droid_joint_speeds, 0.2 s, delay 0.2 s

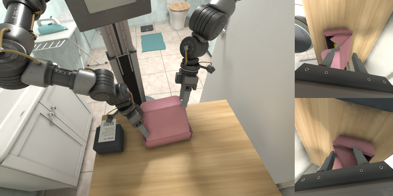R joints 75 17 -115 92 -40 -30 56, 538 -69 95, 35 22 -91, -92 -13 -38, 57. L joints 85 29 -110 105 -48 -20 44, 538 126 193, 28 -28 -92, 85 -37 37, 53. Torso joints 876. Base. Camera 835 -93 645, -63 15 -76, 36 92 -12

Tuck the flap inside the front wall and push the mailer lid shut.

[0.01, -0.02, 0.01, 0.00, -0.03, 0.00, 0.02, 0.49, -0.07, -0.52, 0.04, -0.10, -0.31, -0.22, 0.71, 0.52, -0.003, 0.000, 0.000, 0.00]
